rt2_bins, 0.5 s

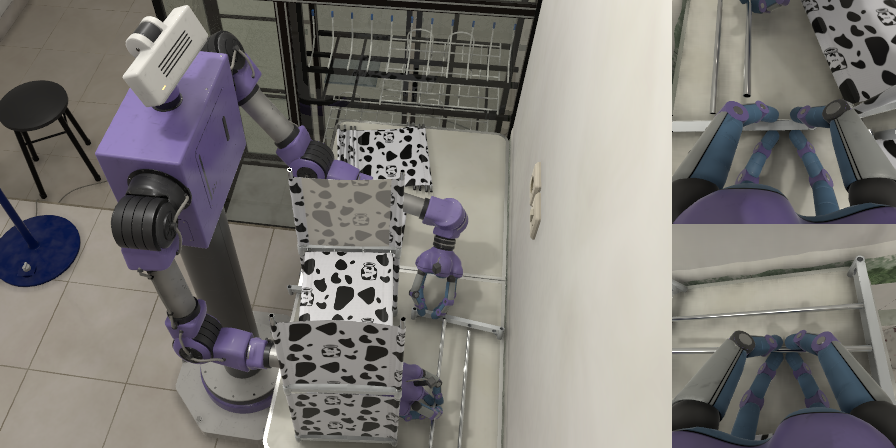R 675 -305 50, 66 8 -74, -54 -64 -55, 14, tips 0 -16 178, 16 0 178, -1 18 178, -17 2 178. L 635 -29 38, -8 -70 -71, -75 -42 50, 31, tips 0 26 177, 25 1 177, -1 -25 177, -25 0 177. Camera 632 -1008 1743, -15 58 -80, 98 19 -4

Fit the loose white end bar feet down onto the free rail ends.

0 128 128 129 130 130 128 255 128 128 128 128 128 128 128 128 128 128 127 128 128 125 125 128 128 128 208 128 128 128 129 128 128 128 128 128 128 128 128
